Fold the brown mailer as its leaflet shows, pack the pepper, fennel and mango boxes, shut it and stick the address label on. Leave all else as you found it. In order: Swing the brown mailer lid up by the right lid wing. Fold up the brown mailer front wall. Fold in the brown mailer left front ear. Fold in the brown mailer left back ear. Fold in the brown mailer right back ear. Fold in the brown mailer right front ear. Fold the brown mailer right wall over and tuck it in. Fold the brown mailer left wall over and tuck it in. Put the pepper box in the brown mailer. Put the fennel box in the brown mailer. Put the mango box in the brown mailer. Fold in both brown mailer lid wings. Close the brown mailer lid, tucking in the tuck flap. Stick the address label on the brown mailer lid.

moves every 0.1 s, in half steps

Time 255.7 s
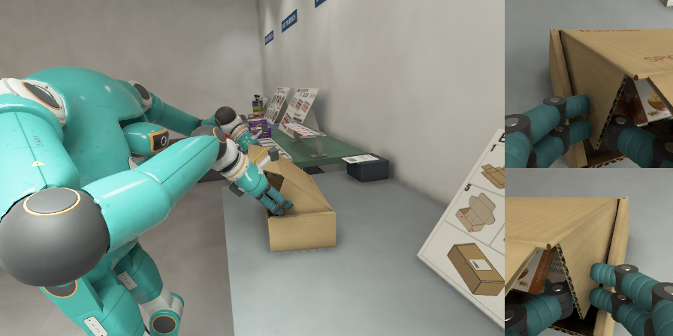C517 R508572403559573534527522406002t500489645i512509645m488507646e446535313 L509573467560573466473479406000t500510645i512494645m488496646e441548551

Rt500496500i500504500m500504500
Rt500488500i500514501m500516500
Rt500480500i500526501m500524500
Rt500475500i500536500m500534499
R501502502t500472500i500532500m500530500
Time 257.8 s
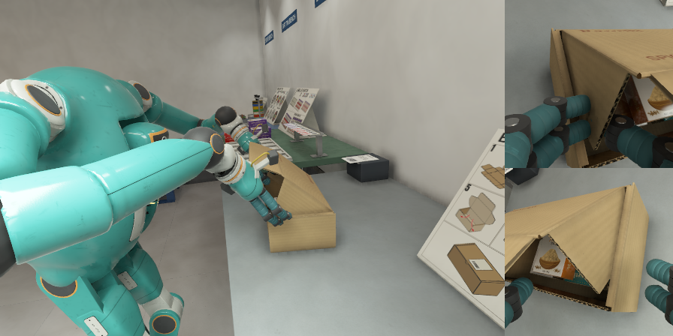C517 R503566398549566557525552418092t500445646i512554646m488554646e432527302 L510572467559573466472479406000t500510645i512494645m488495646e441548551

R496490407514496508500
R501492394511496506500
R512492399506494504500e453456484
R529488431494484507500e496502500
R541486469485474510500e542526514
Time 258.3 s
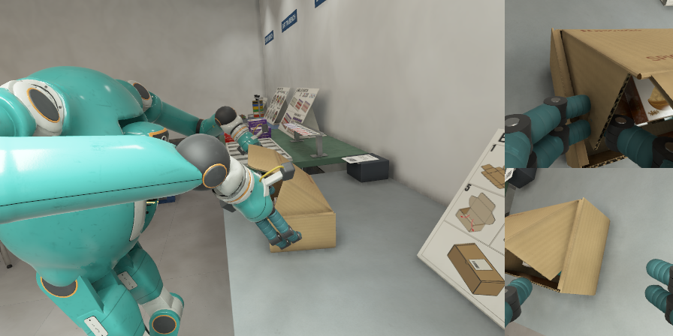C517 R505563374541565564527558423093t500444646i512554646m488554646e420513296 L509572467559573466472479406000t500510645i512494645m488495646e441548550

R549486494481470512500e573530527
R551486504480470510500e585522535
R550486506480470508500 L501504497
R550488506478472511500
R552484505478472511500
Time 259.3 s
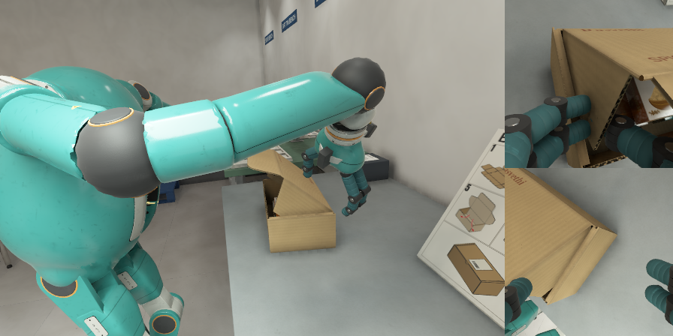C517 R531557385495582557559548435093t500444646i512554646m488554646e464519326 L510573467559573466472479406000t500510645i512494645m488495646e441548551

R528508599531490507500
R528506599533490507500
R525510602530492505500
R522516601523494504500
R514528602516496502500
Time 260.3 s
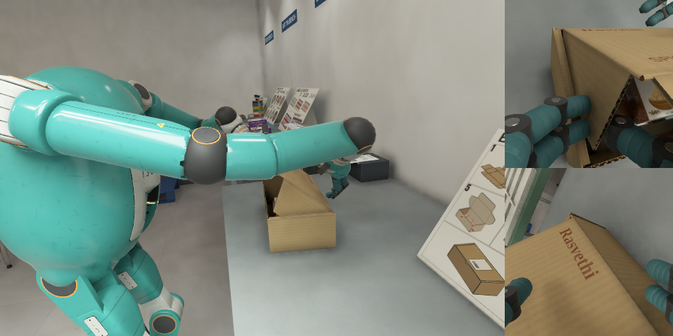C517 R536570436483561577560569459093t500444646i512554646m488554646e476531363 L509573467559573466472479406000t500510645i512494645m488495646e441548551

R488528520
R492520512
R496510506
hold
hold
Rt500501500 Lt500488494i500509496m500506497
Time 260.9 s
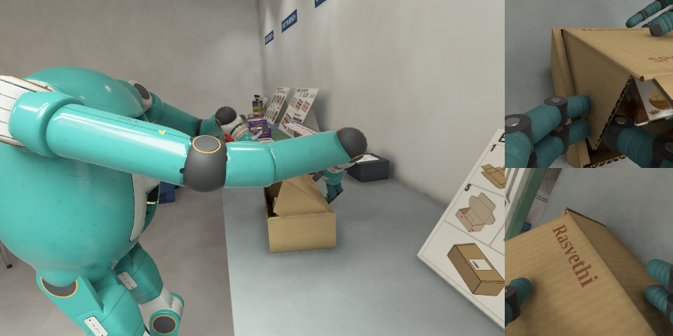C517 R534574439483561578560569459093t500444646i512554646m488554646e475534363 L509573467559573466472479406000t500510645i512494645m488495646e441548551

Lt500499500i500501500m500501500
Lt500502500i500499500m500498500
Lt500502500i500497500m500497500
Lt500503499i500496500m500496500
Rm500499501 Lt500505500i500493501m500490500
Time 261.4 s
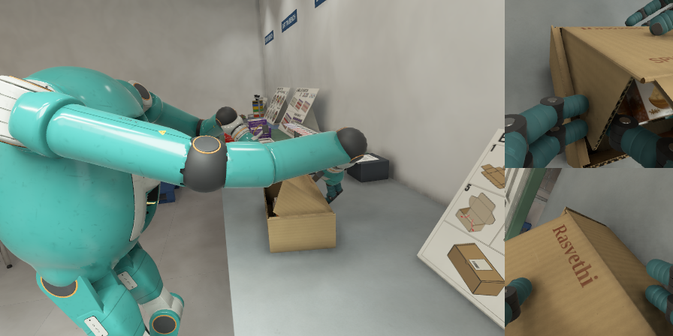C517 R534574439483561577560569459093t500444646i512554646m488555646e475534363 L509573467558573465472479407005t500514645i512491645m488492646e441548551

Li500492501m500490500
Lt500502500i500493501
Li500496501m500497500
hold
L500500500498500501500m500501500
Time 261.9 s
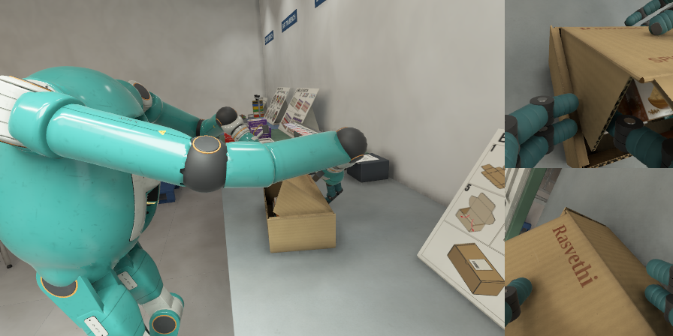C517 R534574439483561577560569459093t500444646i512554646m488554647e475534363 L510573466558573465471478407016t500517645i512483646m488483646e441548550

Rm500499500 L498498501494500502500i500501500
L494492507488500507500i500501500
L489486511480500510500
L484482513472502511500
L482478514468502512500
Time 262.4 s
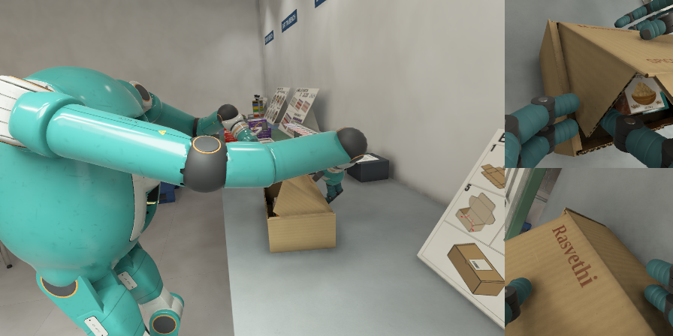C517 R534574439483561578560569459093t500444646i512554646m488554647e475534363 L507570468553570452473460412016t500517645i512484646m488484646e436546555

Rm500499499 L483478517472502511500
L488482524478502509500t500500501
Rt500502499 L492486546481504507500e453480534
Rt500502500 L495488575483504507500
Rt500502500 L500480588487502511500
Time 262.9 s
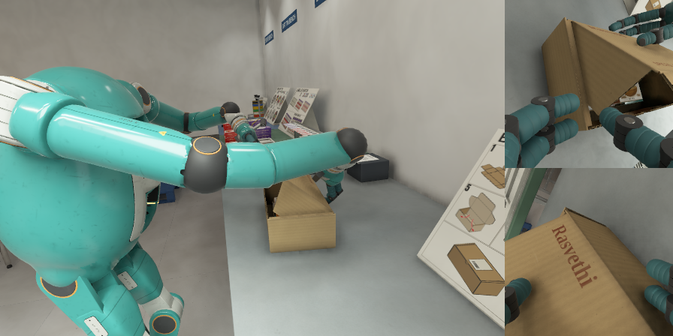C517 R534575439483561578560569459093t500444645i512554646m488554646e475534363 L504565481546564438476442422016t500517646i512484646m488484646e423541564

L507462579493504516500
L513444544501506523500
Rm500500501 L516428507505508530500
L518420486511508532500
L517418483513508534500
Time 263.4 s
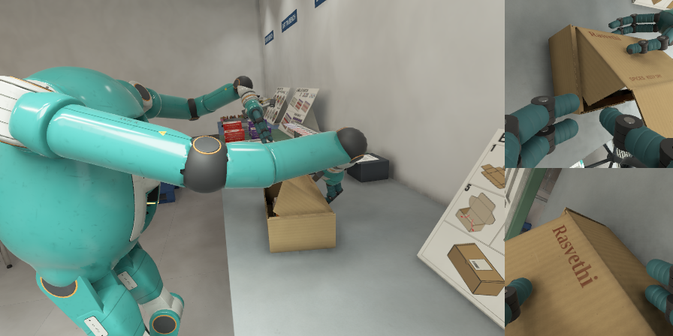C517 R534574439483561578560569459093t500445645i512554646m488554647e475534363 L507547488525574438486439422016t500517646i512484646m488484646e431527566

L514418475513508534500
L511420463512506532500
L503440441513504523500
L490470416514502509500
L483492401514500499500
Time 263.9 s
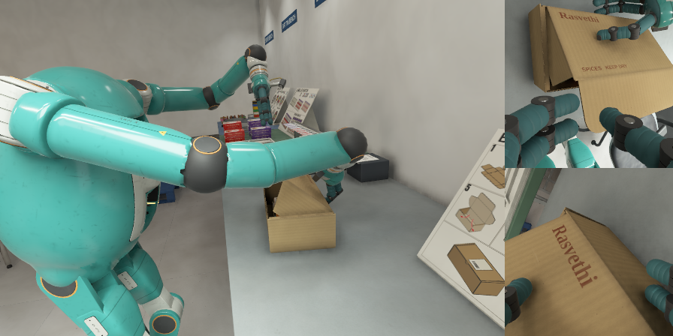C517 R534574439483561578560569459093t500445645i512554646m488554647e475534363 L507533472507585447495447415016t500517646i512484646m488484646e455516552

Rt500502501 L479498397513500495500
L479498397510498494500
L479500397510498494500
L482500410511498496500
L486500430507500497500
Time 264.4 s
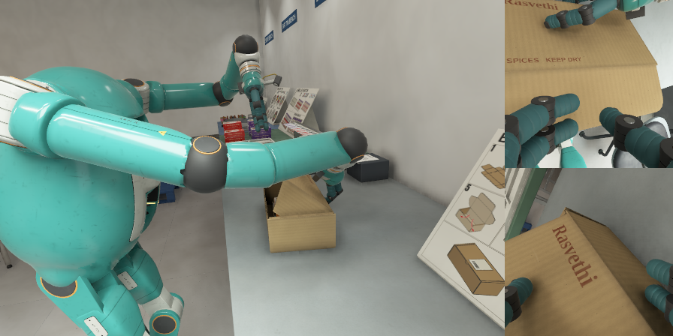C517 R534574439483561578560569459092t500445646i512554646m488554647e475534363 L502532446511589457494457410016t500517646i512484646m488484646e469512535

L491500456503500497500
L497500482
L499500498500500500500
hold
Rt500501500
L493502498501500502500t500495499i500504500m500504500
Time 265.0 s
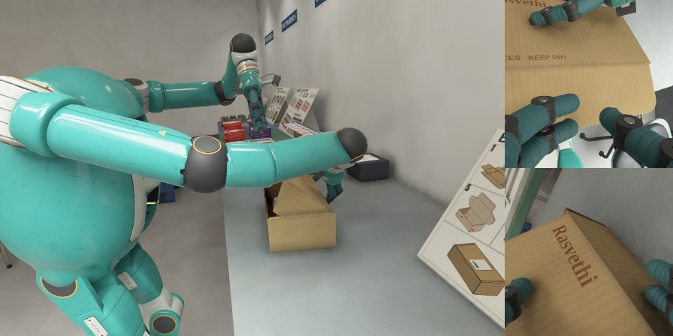C517 R534574439483561578560569459092t500445646i512554646m488554647e475534363 L502533442512590458494458409016t500517646i512484646m488484646e472511530

R498502501499500498500 L480508493502500506500
L463516487503500514500t500498499i500501500m500501500
R499502498497498497500 L447522484505500519500t500494498i500504499m500503499
R499504498 L439528481504500522500t500499500i500501500m500502500
R497504497496498495500t500502500 L437530482504500522500t500496499i500504499m500503499
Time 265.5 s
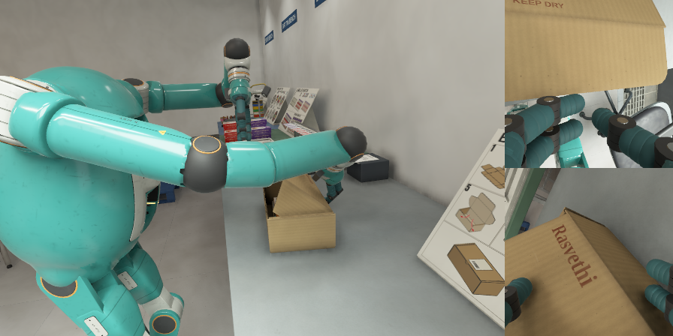C517 R534574439484562577561568459093t500444646i512554646m488554647e475534363 L489538438498592461500461408006t500511644i512489646m488488646e473513527

L444534483505500519500t500493497i500507498m500507498
R499502496499498496500 L461540488503500514500t500502501i500499501m500499501
R499504496499498496500 L478546494501500508500t500503502i500498501m500499501
R497504497497498497500t500502500 L493548498
R497504497497498497500 L500544500t500502501
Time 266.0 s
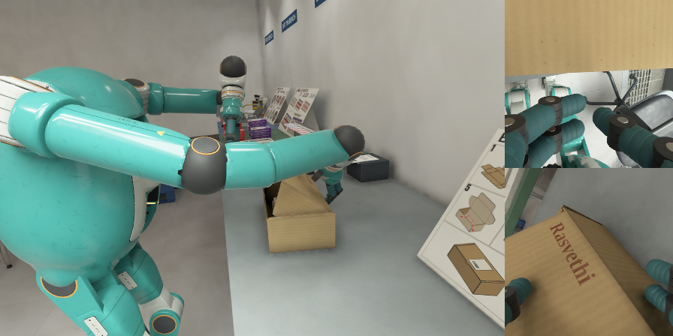C517 R533575438484564576563565458093t500444645i512554646m488554647e475534361 L481550435490592463503463407006t500512646i512489646m488489646e473520526

R497504499499498496500 L500534500
R497504499499498496500 L500520500
hold
L500502500
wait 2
R497504499t500503500 L506500498
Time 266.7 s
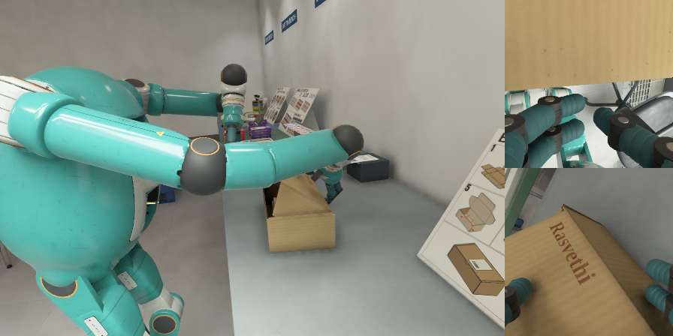C517 R533575438485564575564565458093t500444645i512554646m488554647e475534361 L481554435490592463503463407006t500512646i512489647m488489646e472523526

R495504498 L512500497
L514500499
L510504498
L506510498
L500516500500500496500
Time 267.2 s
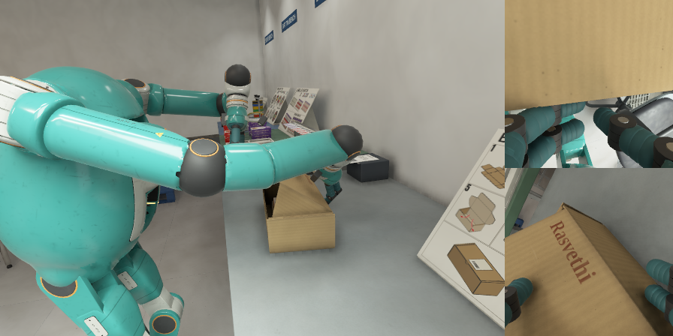C517 R533575438485564575564565458092t500445645i512554646m488554647e475534360 L484555435490592463503463407006t500512646i512489647m488489646e472523526

Rt500502500 L500520500499500492500
L500526500500500489500
L500530500499500487500
Rt500501501 L504532500499500487500
L506532500499500487500
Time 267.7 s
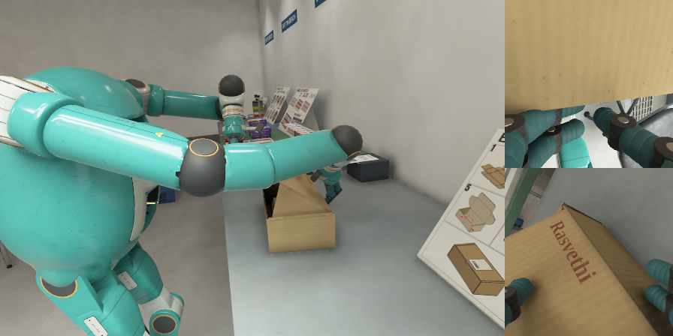C517 R533575438485564575564565458092t500445645i512554646m488554647e475534360 L483562435499593463500463407006t500512646i512489647m488489646e471527528

L508530499499500486500
L509520501
hold
L504500500
Rt500501500
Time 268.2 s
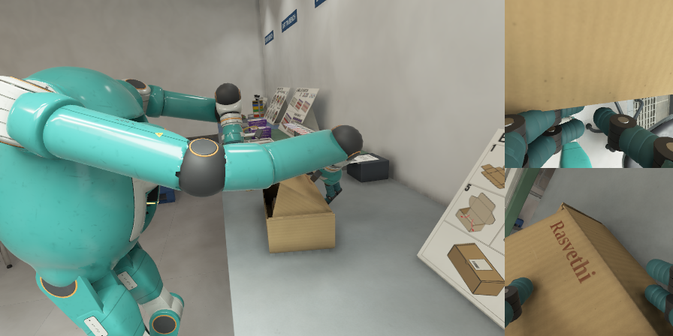C517 R533575438485564575564565458092t500445646i512554646m488554647e475534360 L484566435506592462498462407006t500512646i512489647m488489646e469529528

L504500500
L504506499
R499502498499496498500 L506514498501500502500
R499502498500498500500 L508518499500500500500
L511518500500500494500
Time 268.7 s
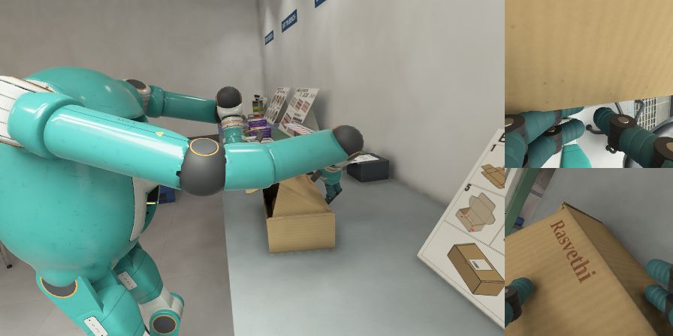C517 R533575438484564575564565458092t500445646i512554646m488554647e475534360 L485569435507593463498463407006t500512646i512489647m488489646e469530528

R500502500501500502500t500500499 L514518499499502492500
R502500499501500502500 L519518499500502494500
R502500499501502504500 L523516499500500494500
R500500500504502505500m500499500 L527512498500500494500
R501500502504504505500m500498500 L527510498500502496500
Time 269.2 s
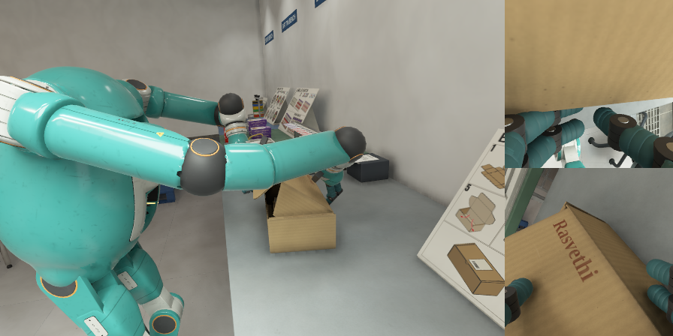C517 R533574438484562577561567459093t500445645i512554646m488556646e475534361 L490573435513592463496463407007t500512646i512488647m488489646e468532528

R501500502505504507500t500500501m500497500 L530508499500502496500
R501500502505504507500t500500501 L533506498
R501500502504504505500t500500501m500496500 L533504498499500498500
L532500498
R499502503501502502500m500495500 L528498500
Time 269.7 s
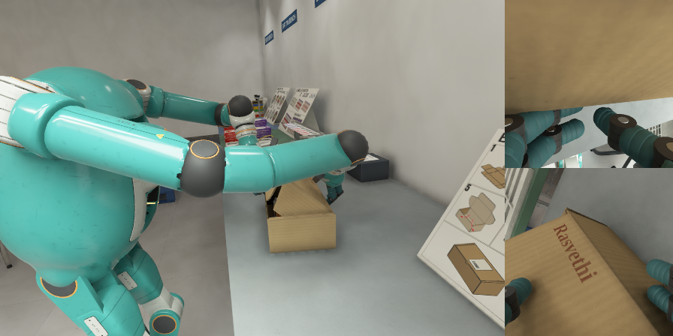C517 R534574437484559579557571459094t500444646i512554646m488556646e475535361 L498575435514592463495463407007t500512646i512488647m488489646e469532527

R497502503 L519496499i500501500
hold
Rm500495501 L504496500499502498500
hold
L504496499500502500500
